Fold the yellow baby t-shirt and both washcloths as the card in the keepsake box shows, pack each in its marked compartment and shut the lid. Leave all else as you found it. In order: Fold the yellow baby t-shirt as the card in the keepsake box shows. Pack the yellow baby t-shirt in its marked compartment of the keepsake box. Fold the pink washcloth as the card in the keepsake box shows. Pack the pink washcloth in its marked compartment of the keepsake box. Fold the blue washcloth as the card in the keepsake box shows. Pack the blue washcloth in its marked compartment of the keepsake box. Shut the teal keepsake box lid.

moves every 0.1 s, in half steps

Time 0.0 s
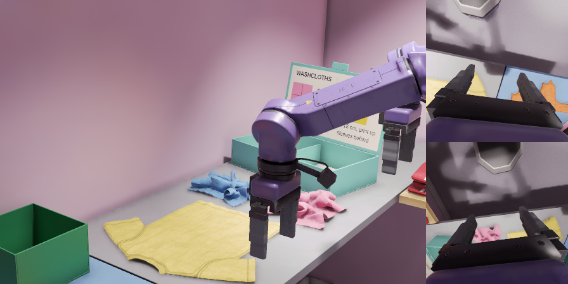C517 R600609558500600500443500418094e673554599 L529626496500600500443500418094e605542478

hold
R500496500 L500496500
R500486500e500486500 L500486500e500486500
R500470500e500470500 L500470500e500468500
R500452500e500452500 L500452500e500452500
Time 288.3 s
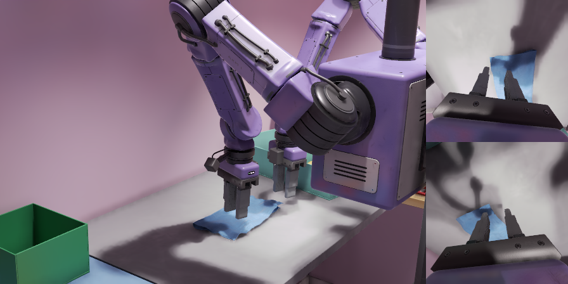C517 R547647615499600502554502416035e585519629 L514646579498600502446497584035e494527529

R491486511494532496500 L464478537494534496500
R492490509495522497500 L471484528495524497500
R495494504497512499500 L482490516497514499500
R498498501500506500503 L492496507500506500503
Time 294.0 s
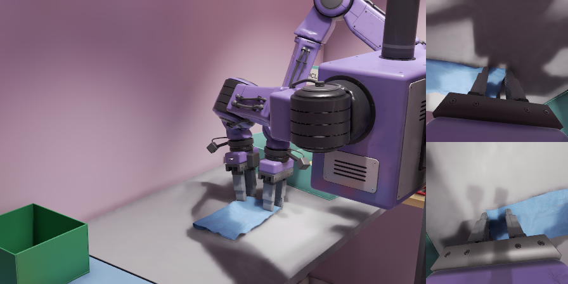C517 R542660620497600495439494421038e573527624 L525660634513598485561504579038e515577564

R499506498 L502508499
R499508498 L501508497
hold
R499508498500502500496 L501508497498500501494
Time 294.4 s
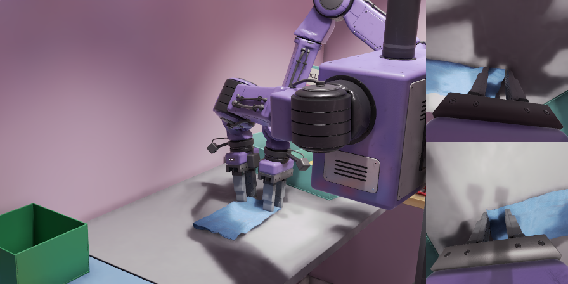C517 R541660619497600496439495421031e573527624 L525660634512598486561504579038e515577564

R497506499 L499506496
R497506497498500501494 L498506494496500501489
R496504495496500501500 L496506493
R496504493496500501494 L493506492496500501493
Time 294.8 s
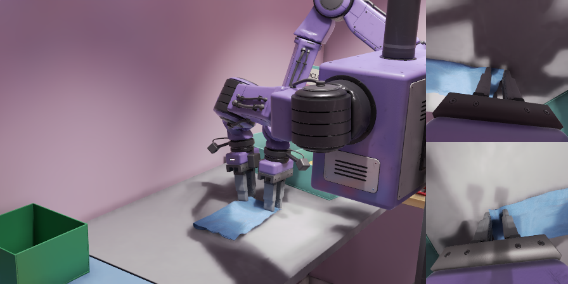C517 R541660619496600495439494421020e573527624 L526660634512598485561504579021e515577564

R496504493496500501500 L493506490
R495504491496500501495 L492506488494500502494
R495504491494500502500 L492506488493500504500
R496504493495500504494 L493504490493500504494
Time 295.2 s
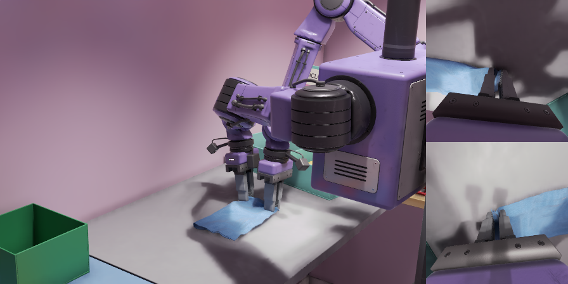C517 R541660618495600494439492421009e573527625 L525660633511598484561506579009e515577564

R496504493495500504500 L493504490493500504500
R496504493497500503495 L493506492495500504495
R496506493496500501495 L493506492496500501495
R496504493
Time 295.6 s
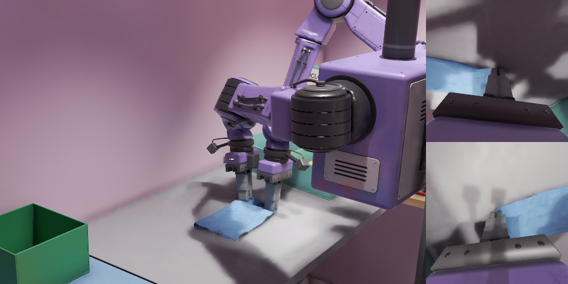C517 R540660618493599492439489422003e574528626 L524660633510598482561508579005e516577564

L494504494
hold
L496506493498500501490
L496506495
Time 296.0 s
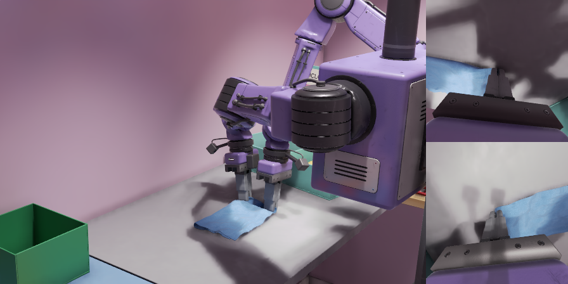C517 R540660617493599491439489422003e574528627 L524660632510598482561508579004e515577564

hold
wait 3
R498494494501500497500 L494496494500500500500
R495482491503500497500 L490482489501500497500
R491466484506500494500 L486466483505500496500
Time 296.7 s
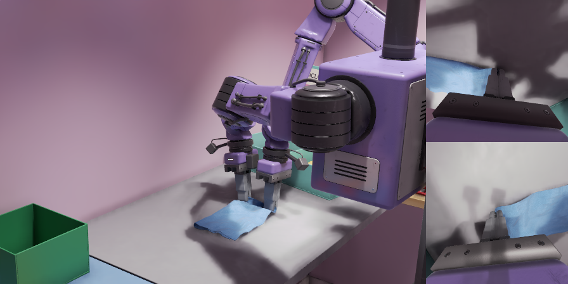C517 R540660617494599492439490422003e574527625 L524660632510598481561509579004e513576563

R489454478508500493500 L485452480508500493500
R485448473510500493500 L483446472510500493500
R482450470510498493500 L479448467510500493500
R477454468510498493500 L474452464510500493500
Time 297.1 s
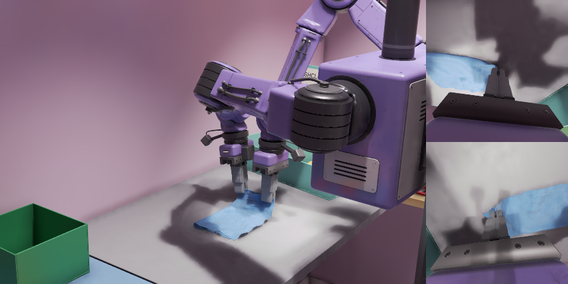C517 R537651613498600497439497421003e575521617 L521652627513598487561502579004e503567557

R476460464508500493500 L473458462508500493500
R477468468506500494500 L476468466508500493500
R483478474505500496500 L483476472
R491488484 L490486482503500497500
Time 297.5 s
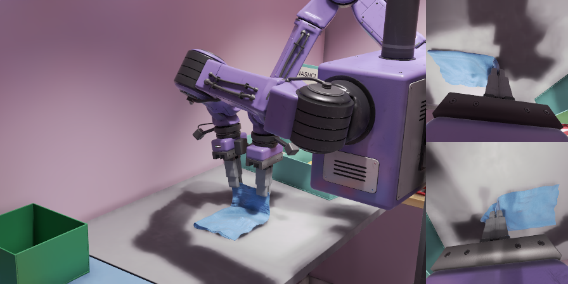C517 R533646608501600502439502421003e575518610 L517646622517598492561496579004e495560550

R496496493502500499500 L496494493
hold
hold
hold
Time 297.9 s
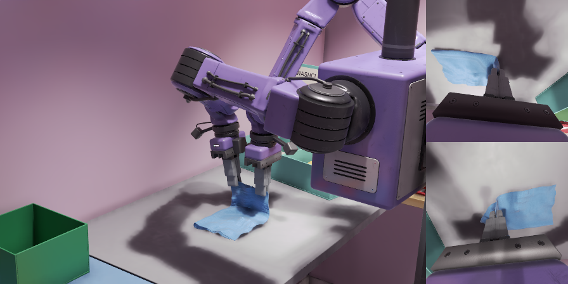C517 R533645607501600503439503421003e574518608 L516645621517598492561496579004e494559548

hold
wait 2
Re505504528
Re511510553
Re516518575
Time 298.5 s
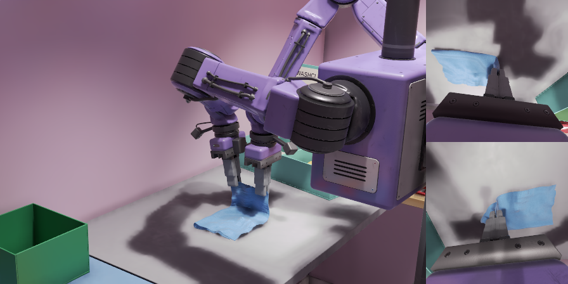C517 R533645607501600503439503421003e575518612 L516645621517598492561496579004e494559548

Re519526584
R500500500e521534590
Re524542593
Re525552597
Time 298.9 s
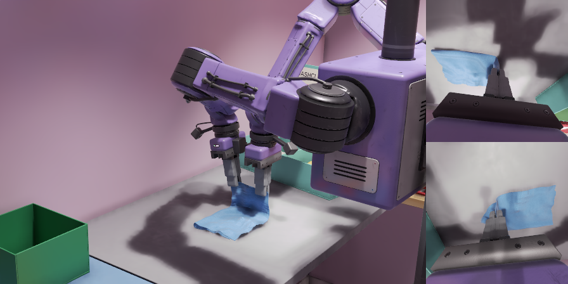C517 R533645606502600503439503421003e578523626 L516645621517598492561496579004e493559548

R500500500e529564598
Re531574595
Re533586590
Re533594584
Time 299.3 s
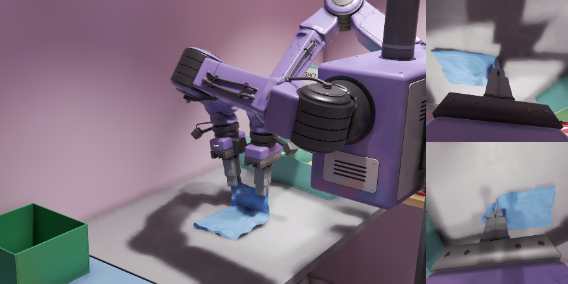C517 R533645606502600503439503421003e583535642 L516645621517598492561496579004e493559548

Re535602575
Re534608565
Re537614557
R497498499e527604539 L497498499
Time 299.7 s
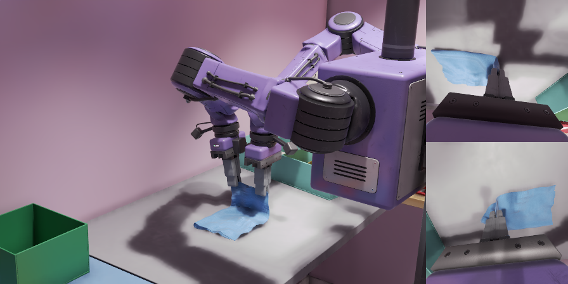C517 R533645606502600503439503421003e588552654 L516645621517598492561496579004e493559548

R493492492502500499500e507568517 L493492490503500497500
R486486482506500498500e481528493 L485484480505500496500
R476482466507502496500e456498474 L474480464508500493500e458490448
R468482454509502495500e438486459 L466480452510500493500
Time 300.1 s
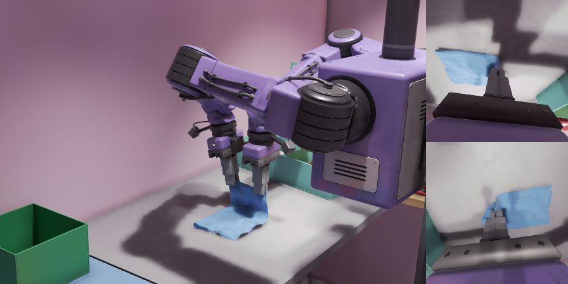C517 R531643604502600505439505421003e587560655 L514643618519598494561493579004e490558544

R464486447510502493500e432482451 L461486445512500492500
R464492447510500493500e430488445 L461492443510500493500
R464500447510500493500e430494441 L461500443510500493500
R464506447511498494500e434502439 L461508443510500493500
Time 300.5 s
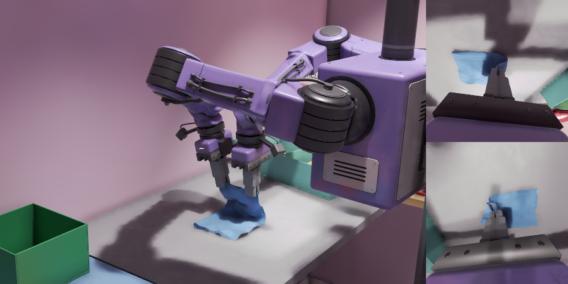C517 R525642596507599511439512422003e576558646 L508641609523597501560485578004e482557532

R464516447511500494500 L461516443510500493500
R464522448510500493500 L461524445510500493500
R468532452512500492500 L464532447510500493500
R469538455512500492500 L466538452511500490500
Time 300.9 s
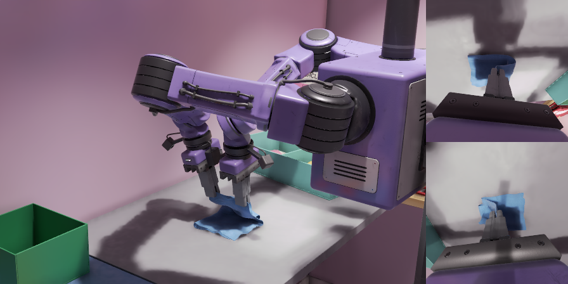C517 R519645587511598517439520423003e566559635 L502645600527596507560478577004e477559519

R474546460512500492500e453538431 L469546457511500490500
R476548466513500494500e461548439 L474550464512500492500
R483546474511500494500e472548452 L481546473511500494500
R489536485507500496500 L488538483509500495500
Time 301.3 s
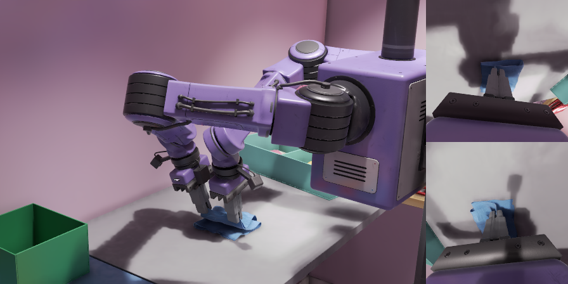C517 R515652581515596523440528425003e559566624 L498652594531594512558471576004e474565510

R495522491 L495522491
hold
hold
hold
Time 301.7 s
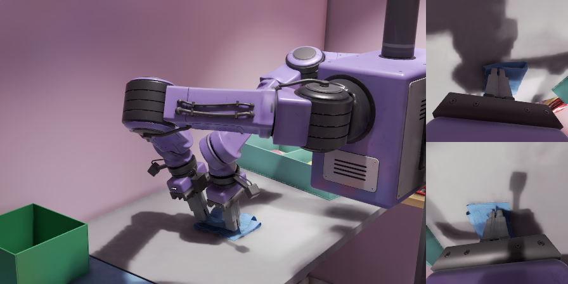C517 R514655580516595525441530425003e558568621 L497655592533593515558467575004e474567509

R500500500500500500513 L500500500500500500512
hold
L497500499
R499500496 L497500497
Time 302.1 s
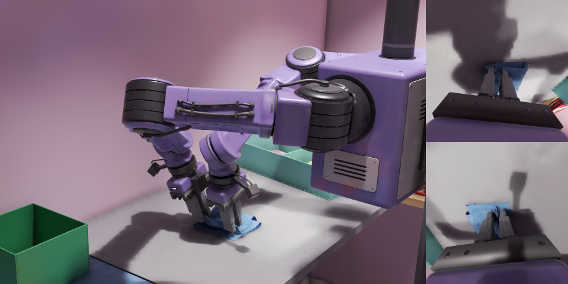C517 R514655579516595525441530425016e558568621 L496656592533593515558467575016e474567509

R496500495 L496500495
hold
L499500496
hold
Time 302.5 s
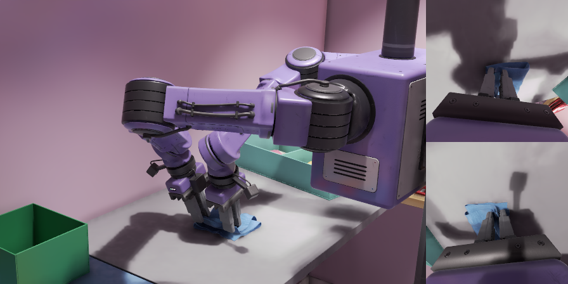C517 R514655579516595525441530425016e557568621 L496656591533593515558467575016e474567508

hold
hold
R494500489493500504500 L493498492493500504500
R487500479487500511503 L486498482486500509503e501488504
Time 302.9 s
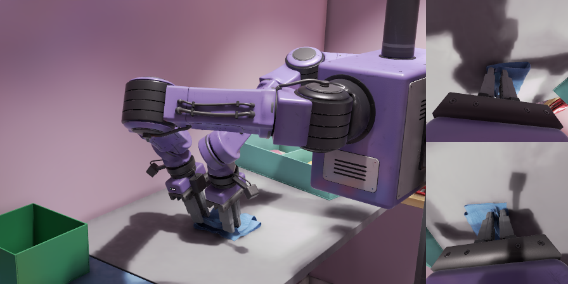C517 R513655578515596524440528425016e557568621 L495656590532594514558469575017e474566508

R476496466478500518500 L478494469476500516500e503480516
R470488459471500522508 L473488461471500522503e505466515
R474476464471498520500 L469476455471496522500
R482466476474496517515 L464464453475490521503
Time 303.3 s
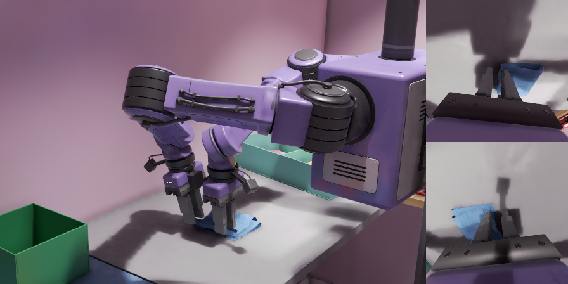C517 R509653572505599509439510422031e559570625 L491653584522598500560487579025e474562510

R496456493483494512500 L456450449481482519500
R507452508488494508507e524480541 L451442445488476516504e503462482
R514452518493494504500e526480542 L446438442492474515500e502456441
R519456525494492502506 L445436440496472514500
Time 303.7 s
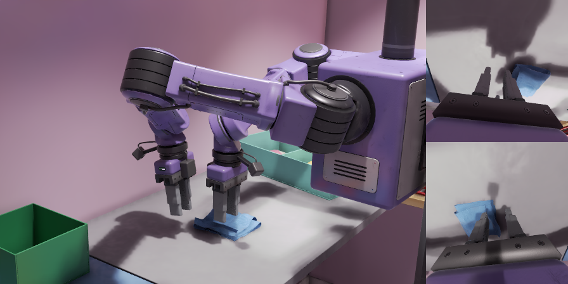C517 R510646573500600502441502419044e563567632 L483644575513599495550498587029e475553504

R521466531 L449438439498470513500
R522476535498496501504 L455444439499464511500
R523484539498498501500 L465448438499460509500
R522488541498498501505e531494536 L475452435501458508500
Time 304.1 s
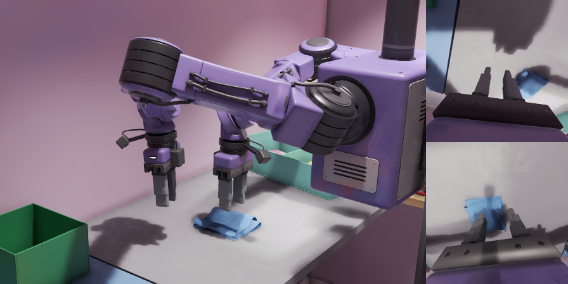C517 R514641579499600500443500418053e567564638 L476635565507600496531501595029e476548491

R522490548e533498538 L483452428501458508500
R522492554499500498505e536498539 L492454425502456508500e524498400
R523494560e540498540 L499456420502456508500
R522494562e542498539 L506462420502458508500
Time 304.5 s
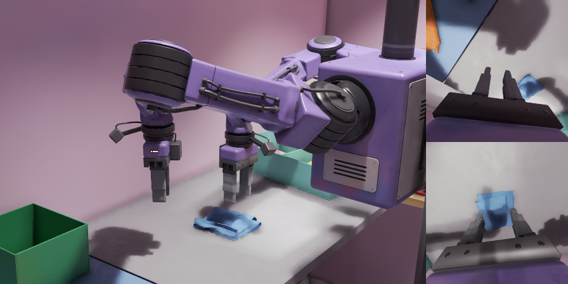C517 R517640588500600500444500417058e574563645 L474627552503600499506501600029e480546475

R520496555 L510470432502464506500
R514498544 L511478448501472504500
R511500526 L507488468499484503500
R504500513502500499503
